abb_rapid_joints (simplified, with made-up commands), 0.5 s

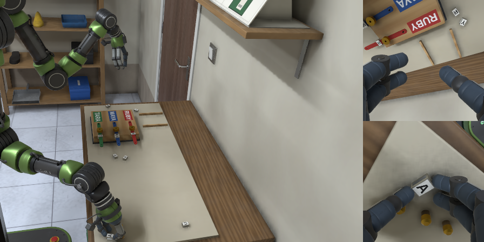R joints 36 -11 105 -2 -56 -164, 397 -431 30, 7 12 -99, -66 75 4, 20, tips 0 -19 146, 12 18 147, -12 18 147. L joints 17 16 124 -12 -105 -140, 532 344 309, 18 -23 -96, 53 84 -11, 35, tips 0 27 145, 12 -25 147, -12 -26 146. Torso joints 759. Base. Camera 320 -1244 957, 28 82 -51, 96 -27 10
T_ROB_R: MoveAbsJ [36.2,-10.6,105.2,-2.0,-56.4,-164.4], v10, fine, tool0;
T_ROB_R: g_MoveTo 19.9;
T_ROB_R: Set_thumb [0.0,-19.1,145.7];
T_ROB_R: Set_index [11.5,18.0,146.9];
T_ROB_R: Set_middle [-11.5,17.8,146.9];
T_ROB_L: MoveAbsJ [17.2,16.5,123.8,-12.3,-104.9,-139.9], v10, fine, tool0;
T_ROB_L: g_MoveTo 35.1;
T_ROB_L: Set_thumb [0.0,26.6,145.2];
T_ROB_L: Set_index [11.5,-25.4,146.6];
T_ROB_L: Set_middle [-11.5,-25.8,146.4];
Set_torso [758.6];
Set_base [0.0,0.0,0.0];

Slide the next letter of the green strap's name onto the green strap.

T_ROB_R: MoveAbsJ [35.5,-11.0,107.8,-2.8,-58.7,-163.1], v30, fine, tool0;
T_ROB_R: g_MoveTo 0.4;
T_ROB_R: Set_thumb [0.0,-9.3,142.2];
T_ROB_R: Set_index [11.5,9.6,144.6];
T_ROB_R: Set_middle [-11.5,12.3,144.8];
T_ROB_L: g_MoveTo 35.3;
T_ROB_L: Set_thumb [0.0,26.1,145.2];
T_ROB_L: Set_index [11.5,-25.7,146.6];
T_ROB_L: Set_middle [-11.5,-26.4,147.2];
